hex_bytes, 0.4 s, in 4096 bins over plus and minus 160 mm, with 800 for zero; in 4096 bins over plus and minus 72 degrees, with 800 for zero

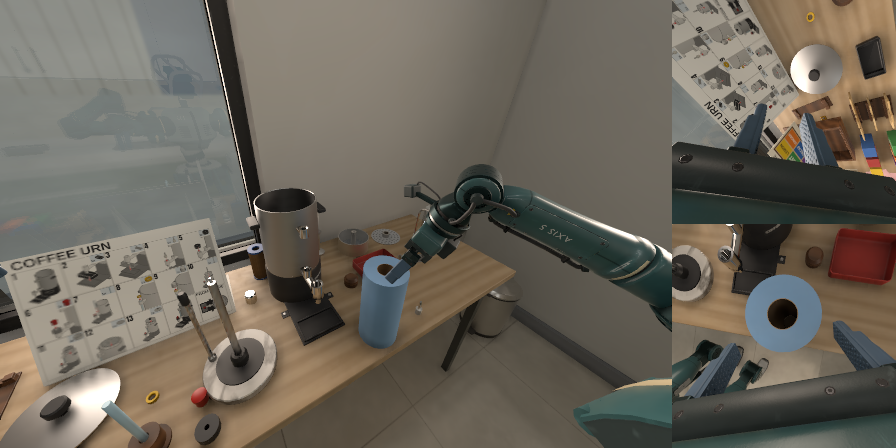R 149 315 378, -33 91 26, 62 0 78, 110. L -474 211 207, -20 94 29, -25 23 -94, 40. Base. Camera 591, 0 50 86, 100 0 0

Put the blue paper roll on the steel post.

7AA80A89D800800800011800800800800800800A27800800800
